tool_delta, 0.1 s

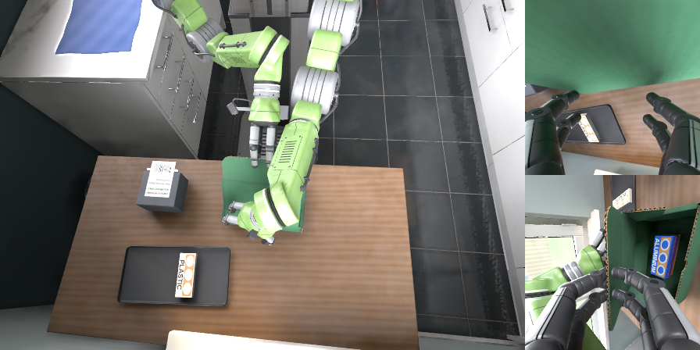R -52 640 269, -10 53 -84, 6 85 53, 0, tips 18 -7 146, 18 6 145, -18 5 146, -18 -8 147. L -100 764 140, -33 94 4, 86 32 -40, 95, tips 18 55 146, 18 -55 147, -18 -56 147, -18 56 147. Base. Camera 1717, -8 94 35, 100 8 0

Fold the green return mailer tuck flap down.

R500510495507500500500t500522487i500472483m500470482r500531480 L500500500500500500501t500500500i500500500m500500500r500500500 B500500500
